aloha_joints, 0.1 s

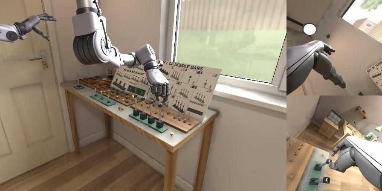R joints -16 10 97 -22 -107 125, 220 -434 156, -6 -4 -100, -60 -80 6, 10, tips 15 29 124, 22 64 126, 5 44 74, -11 40 66, -27 37 60. L joints -58 15 135 1 28 -1, 289 257 449, 92 -15 -37, -34 20 -92, 96, tips 15 12 123, 26 -105 124, 5 -106 125, -16 -106 122, -40 -102 103. Torso joints 771. Base. Camera -446 -621 434, 87 35 -35, 38 -92 1
[-1.006, 0.255, 2.357, 0.009, 0.496, -0.010, 1.00, 0.015, 0.012, 0.123, 0.026, -0.105, 0.124, 0.005, -0.106, 0.125, -0.016, -0.106, 0.122, -0.040, -0.102, 0.103, -0.283, 0.177, 1.700, -0.379, -1.867, 2.186, 0.11, 0.015, 0.029, 0.124, 0.022, 0.064, 0.126, 0.005, 0.044, 0.074, -0.011, 0.040, 0.066, -0.027, 0.037, 0.060, 0.771, 0.000, 0.000, 0.000]

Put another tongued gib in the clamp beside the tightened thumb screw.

[-1.006, 0.255, 2.358, 0.010, 0.496, -0.011, 1.00, 0.015, 0.012, 0.123, 0.026, -0.105, 0.124, 0.005, -0.106, 0.125, -0.016, -0.106, 0.122, -0.040, -0.102, 0.103, -0.303, 0.179, 1.719, -0.425, -1.786, 2.074, 0.03, 0.015, 0.033, 0.124, 0.021, 0.060, 0.126, 0.005, 0.044, 0.074, -0.012, 0.040, 0.065, -0.027, 0.037, 0.059, 0.771, 0.000, 0.000, 0.000]
